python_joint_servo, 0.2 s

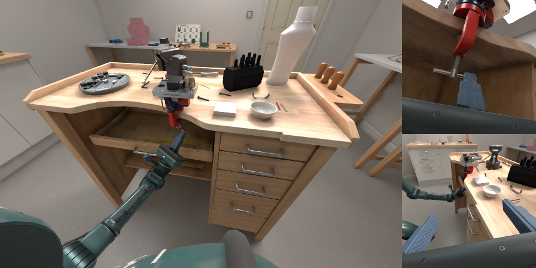R joints 25 60 19 102 129 -89 126, 399 -321 404, 28 92 -27, 95 -22 24, 110. L joints 9 20 -19 79 6 50 -159, 542 181 164, 66 -38 65, -51 -86 1, 0. Torso joints 247. Base. Head 12 39. Camera 113 17 537, 76 16 -63, 20 -98 0
right.servo_j([0.435, 1.046, 0.337, 1.780, 2.250, -1.561, 2.193])
right.gripper.move(0.110)
left.servo_j([0.165, 0.342, -0.340, 1.386, 0.104, 0.870, -2.766])
left.gripper.move(0.000)
torso.move(0.247)
base.move(0.000, 0.000, 0.000)
head.move(0.201, 0.682)

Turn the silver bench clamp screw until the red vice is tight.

left.servo_j([0.230, 0.311, -0.356, 1.313, 0.089, 0.875, -2.760])
